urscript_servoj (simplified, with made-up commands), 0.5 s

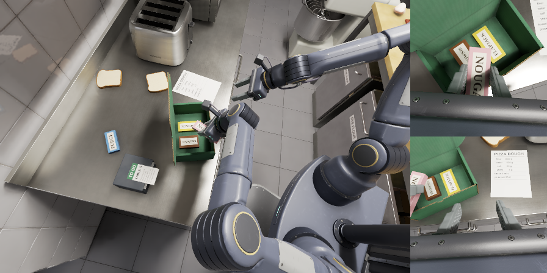R joints 47 32 57 113 99 -26 37, 546 -201 188, 63 24 -74, 36 -93 0, 58. L joints -1 59 46 92 88 -65 85, 565 -18 134, 50 2 -86, 3 -100 0, 37. Torso joints 577. Base. Camera 414 277 783, 18 -38 -91, -82 -57 7
right: servoj([0.8271, 0.5616, 0.9996, 1.9751, 1.7308, -0.4500, 0.6495])
right: rq_move(120)
left: servoj([-0.0088, 1.0375, 0.8060, 1.6003, 1.5334, -1.1278, 1.4748])
left: rq_move(170)
set_torso([0.577])
set_base([0.000, 0.000, 0.0000])

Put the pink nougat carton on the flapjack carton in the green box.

right: servoj([0.8282, 0.5618, 1.0001, 1.9750, 1.7316, -0.4493, 0.6482])
left: servoj([-0.0095, 1.0377, 0.8060, 1.5994, 1.5339, -1.1289, 1.4746])
left: rq_move(174)
set_base([0.034, -0.152, 0.2360])
